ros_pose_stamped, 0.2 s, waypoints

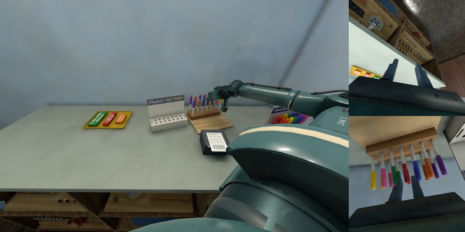R 452 -647 161, 73 -30 -62, 38 92 1, 23. L 467 244 139, 42 -7 -90, 17 99 0, 46. Base. Head -40 36. Camera 97 -56 494, 62 -52 -58, -64 -77 0
right_pose: {position: {x: 0.4524, y: -0.6472, z: 0.1606}, orientation: {x: 0.176, y: 0.883, z: -0.082, w: 0.428}}
right_gripper: {position: 0.0234}
left_pose: {position: {x: 0.4667, y: 0.2438, z: 0.1385}, orientation: {x: 0.084, y: 0.972, z: -0.018, w: 0.218}}
left_gripper: {position: 0.0456}
base: {forward: 0.0000, left: 0.0000, turn_left: 0.000}
head: {pan: -0.698, tilt: 0.621}

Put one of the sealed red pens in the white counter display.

right_pose: {position: {x: 0.4679, y: -0.6535, z: 0.1488}, orientation: {x: 0.174, y: 0.882, z: -0.088, w: 0.430}}
left_pose: {position: {x: 0.4670, y: 0.2433, z: 0.1386}, orientation: {x: 0.086, y: 0.972, z: -0.018, w: 0.218}}
base: {forward: 0.0002, left: -0.0003, turn_left: 0.000}
